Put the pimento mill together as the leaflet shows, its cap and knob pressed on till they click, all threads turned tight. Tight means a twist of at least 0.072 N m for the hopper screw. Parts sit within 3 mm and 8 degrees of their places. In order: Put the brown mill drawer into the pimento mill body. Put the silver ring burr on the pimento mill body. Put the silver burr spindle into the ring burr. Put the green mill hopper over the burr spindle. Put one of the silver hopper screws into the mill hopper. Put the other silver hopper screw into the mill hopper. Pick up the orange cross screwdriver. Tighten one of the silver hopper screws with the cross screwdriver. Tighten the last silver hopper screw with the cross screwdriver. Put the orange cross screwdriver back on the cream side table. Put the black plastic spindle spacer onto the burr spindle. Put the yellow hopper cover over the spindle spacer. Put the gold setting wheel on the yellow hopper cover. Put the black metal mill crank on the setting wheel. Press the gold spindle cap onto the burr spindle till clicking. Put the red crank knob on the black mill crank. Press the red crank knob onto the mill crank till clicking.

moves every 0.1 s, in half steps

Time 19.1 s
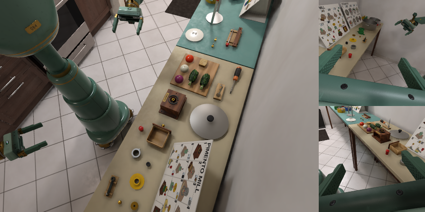C564 R369670305581526552558471424110e301616332 L450648421482518403402500518110e405602505

hold
hold
L497504496503502504500
L492510494507504508500
L488514489513506513500
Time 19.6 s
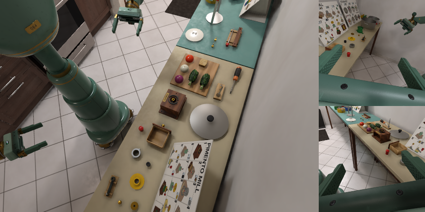C564 R369671305581526552558471424110e301616332 L450649420481519404402497519110e406601504

L485520486518506518500e511500492
L481526484523508521500e514502489
L477534484530508524500e519500489
L479538485537506525500e523498489
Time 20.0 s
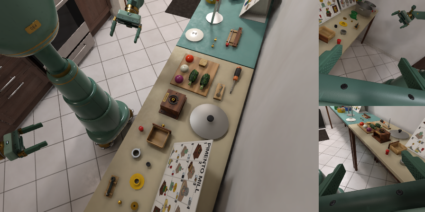C564 R369671305581526552558471424110e301616332 L446655417471532410405478522110e409602502

L480542490540504527500e527496487
L483546494545502525500e530494486
L487548498551498524500
L492548503554494521500
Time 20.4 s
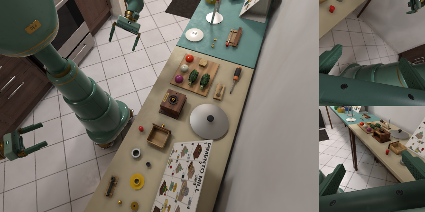C564 R369671305581526552558471424110e301616332 L442665415462553424412454512110e415601499

L500546509556488517500
L509546513557482511500
L520544519557478507500e534486486
L527538523555472501500e536482487
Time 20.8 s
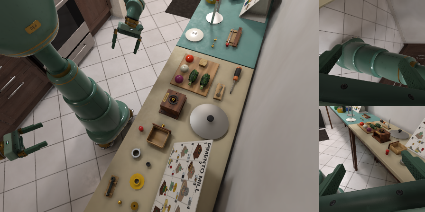C564 R369671305581526552558471424110e301617332 L444675418463577447418447480110e422598495

L537532523550468494500e533480488
L544526524547466488500e530480489
L549518523541464485500e530482489
L552512522534462481500e528482489
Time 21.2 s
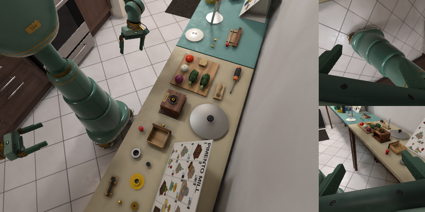C564 R369671305581526552558471424110e301617332 L453681422480593470425466444110e429595493

L554506521527464478500e524480492
L554502518521466477500e522482491
L551498515516466477500e520484492
L548494511511470479500e519484494
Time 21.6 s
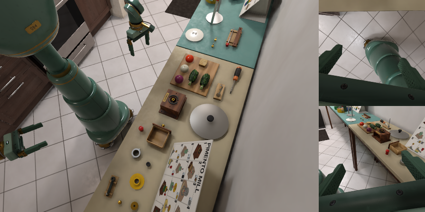C564 R369671305581526552558471424110e301616332 L464682426502599483439488421110e434591491

L545490509507474481500e516484495
L538490508505478482500e513488497
L529492506503482486500e510490498
L521494504501486489500e508492497
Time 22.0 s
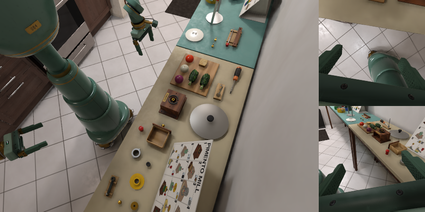C564 R369671305581526552558471424110e301617332 L473680428517598489453498412110e437588490

L517494502500490491500e505494498
hold
L503498499
hold
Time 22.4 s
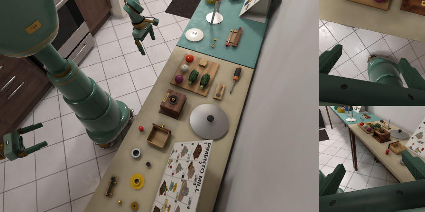C564 R369671305581526552558471424110e301617332 L475680428521597490457500410110e438587490

hold
hold
Re492494494
Re480488481
Re472482475
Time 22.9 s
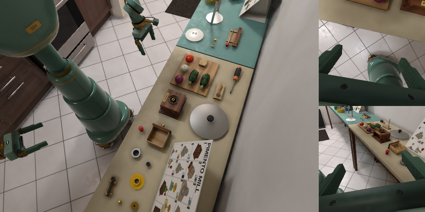C564 R369670305581526552558471424110e299615330 L475680428521597490457500410110e438587490

Re472480470
R498498499e475480469
Re478480469
R499506497496498504500e484480470
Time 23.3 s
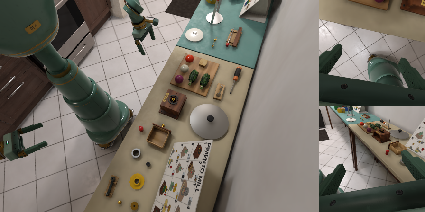C564 R369670305581526552558471424110e293611324 L475680428521597490457500410110e438587490

R502522492487494513500e497486476
R504540484475490523500e507490477
R505556473464486536500
R503562463455484540500
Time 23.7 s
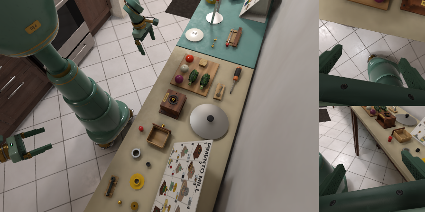C564 R370679302571548552569470434110e294608318 L475680428521597490457500410110e438587490

R501558449449482539500
R499548436443482536500
R497538427441482533500
R500528421439482527500
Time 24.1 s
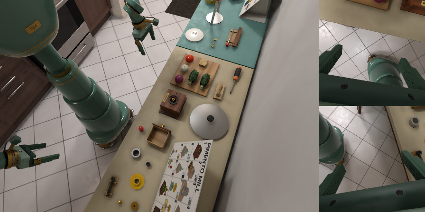C564 R370690289547582533585468457110e299605311 L475680428521597490457500410110e438587490

R503514414437480522500
R509498411437478518500
R517488410438478516500
R523478411438476511500
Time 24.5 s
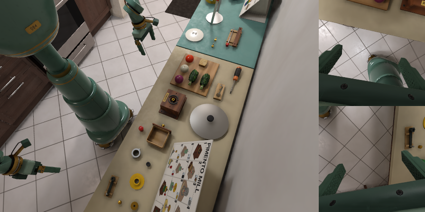C564 R372691270532595498594468486110e303603307 L475680428521597490457500410110e438587490

R530466414437472509500
R536454420438470507500
R543446428439470505500
R550440438440466503500
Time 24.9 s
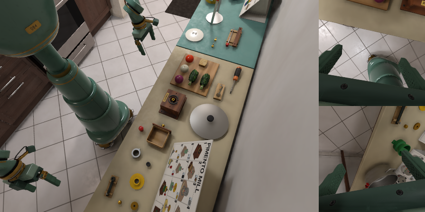C564 R380682252532587462594475521110e306602305 L475680428521597490457500410110e438587490

R558434448443464502500
R562430457444462501500
R566428471445460501500
R568430485447458502500
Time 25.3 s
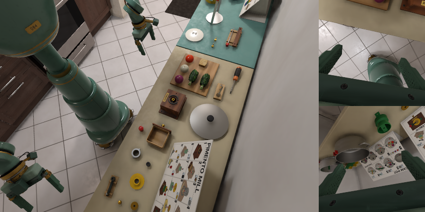C564 R393667242545567441583492555110e309601305 L475680428521597490457500410110e438587490

R570430499448456501500
R570432513451454500500
R569436524452452502500
R565444535453450503500
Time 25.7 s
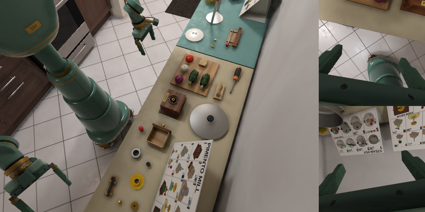C564 R408652244565545439560519578110e310601304 L475680428521597490457500410110e438587490

R563450548455448504500
R559458557456448507500
R551468564458448508500
R543478571461448510500
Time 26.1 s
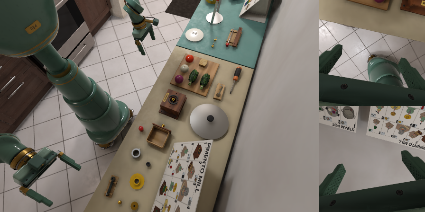C564 R421643256584531456526549583110e311601304 L475680428521597490457500410110e438587490

R533488577462446512500
R525498580461446514500
R516508580462446517500
R505516579463448519500
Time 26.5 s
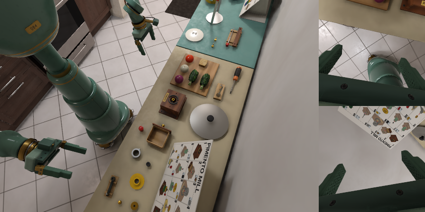C564 R427643273593532483488572568110e311598301 L475680428521597490457500410110e438587490

R493526575462448521500
R484536572463448524500
R474542565464448527500e511462470
R464548553463450528500
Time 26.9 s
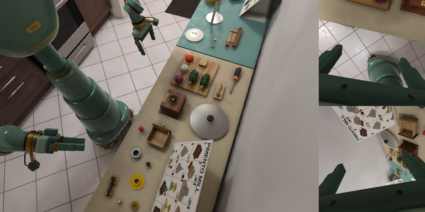C564 R425650289588547507454582534110e313590295 L475680428521597490457500410110e438587490

R452554545462452530500
R443556534463454533500
R435558523462456535500
R429558511460458534500
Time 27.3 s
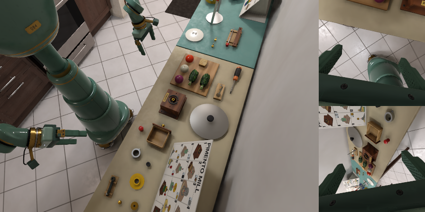C564 R413662297570569518431572490110e318580288 L475680428521597490457500410110e438587490

R423554497460460536500
R417550483459462537500
R416546471456462538500
R415538459456466538500
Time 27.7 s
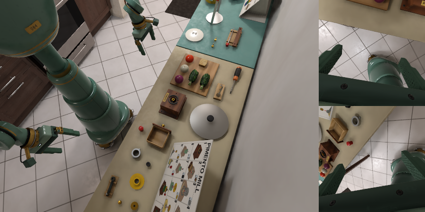C564 R396674294544589510425542450110e321573285 L475680428521597490457500410110e438587490

R418528449454468537500
R426520447458472535500
R442514455467480526500
R461508471478488516500
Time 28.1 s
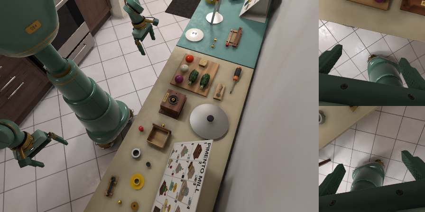C564 R380679284522597488432506427110e322571284 L475680428521597490457500410110e438587490

R481504488489494508500
hold
R500500500
hold
L499498502
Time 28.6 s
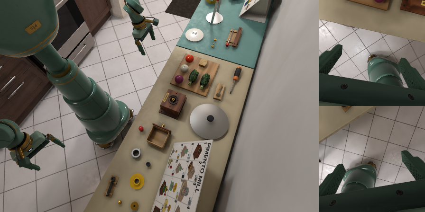C564 R378679282518597484434500425110e322571284 L475679428521597490457500410110e438587490

hold
hold
Re501500498 Le501504503
R499498502
Re496504496 Le504506506
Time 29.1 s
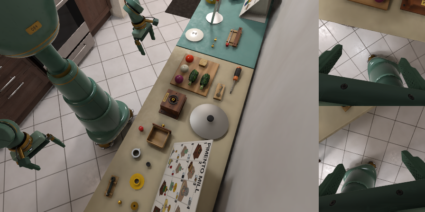C564 R378679282518597484434500425110e322571284 L475680428521597490456500410110e438587490

Re494506495 Le504506506
Re494508495 Le503508508
Re494506495 Le504508506
Re494508495 L500498500e503510508
